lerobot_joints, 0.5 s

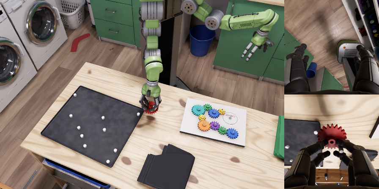R joints 32 -19 56 95 99 165 31, 398 -421 109, 16 -21 -97, 78 62 -1, 16, tips 18 -15 147, 18 17 146, -18 12 145, -18 -11 144. L joints 26 -35 91 61 71 -160 135, 398 350 97, 0 0 -100, 0 -100 0, 126, tips 18 74 147, 18 -74 147, -18 -74 147, -18 74 147. Torso joints 637. Base. Camera 1037 -808 1148, -55 30 -78, 52 85 -4
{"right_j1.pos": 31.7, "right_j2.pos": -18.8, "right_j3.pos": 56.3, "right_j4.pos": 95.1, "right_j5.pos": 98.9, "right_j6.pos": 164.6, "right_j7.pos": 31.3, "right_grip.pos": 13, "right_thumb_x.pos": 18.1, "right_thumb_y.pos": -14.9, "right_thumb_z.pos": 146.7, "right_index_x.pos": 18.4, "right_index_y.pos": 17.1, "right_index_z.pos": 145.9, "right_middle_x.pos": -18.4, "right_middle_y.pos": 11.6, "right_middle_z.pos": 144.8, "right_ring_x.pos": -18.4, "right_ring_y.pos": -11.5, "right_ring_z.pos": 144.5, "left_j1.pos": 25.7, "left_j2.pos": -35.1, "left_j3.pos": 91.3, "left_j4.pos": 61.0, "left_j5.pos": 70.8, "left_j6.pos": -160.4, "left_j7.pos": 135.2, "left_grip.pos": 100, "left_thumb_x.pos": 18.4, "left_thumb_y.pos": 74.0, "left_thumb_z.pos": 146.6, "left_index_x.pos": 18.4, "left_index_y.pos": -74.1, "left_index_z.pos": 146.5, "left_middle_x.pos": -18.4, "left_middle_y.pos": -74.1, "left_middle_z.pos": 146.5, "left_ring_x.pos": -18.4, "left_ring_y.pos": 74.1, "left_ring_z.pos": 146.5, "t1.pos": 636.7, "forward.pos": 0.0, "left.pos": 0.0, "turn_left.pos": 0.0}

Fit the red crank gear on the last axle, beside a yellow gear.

{"right_j1.pos": 18.0, "right_j2.pos": -18.2, "right_j3.pos": 56.0, "right_j4.pos": 94.9, "right_j5.pos": 99.3, "right_j6.pos": 165.0, "right_j7.pos": 30.9, "right_grip.pos": 1, "right_thumb_x.pos": 18.1, "right_thumb_y.pos": -11.7, "right_thumb_z.pos": 145.6, "right_index_x.pos": 18.4, "right_index_y.pos": 11.9, "right_index_z.pos": 144.2, "right_middle_x.pos": -18.4, "right_middle_y.pos": 11.0, "right_middle_z.pos": 144.7, "right_ring_x.pos": -18.4, "right_ring_y.pos": -11.6, "right_ring_z.pos": 144.4, "left_j1.pos": 25.7, "left_j2.pos": -35.1, "left_j3.pos": 91.3, "left_j4.pos": 61.0, "left_j5.pos": 70.9, "left_j6.pos": -160.4, "left_j7.pos": 135.2, "left_grip.pos": 100, "left_thumb_x.pos": 18.4, "left_thumb_y.pos": 74.0, "left_thumb_z.pos": 146.6, "left_index_x.pos": 18.4, "left_index_y.pos": -74.1, "left_index_z.pos": 146.5, "left_middle_x.pos": -18.4, "left_middle_y.pos": -74.1, "left_middle_z.pos": 146.5, "left_ring_x.pos": -18.4, "left_ring_y.pos": 74.1, "left_ring_z.pos": 146.5, "t1.pos": 636.7, "forward.pos": 0.0, "left.pos": 0.1, "turn_left.pos": 0.0}
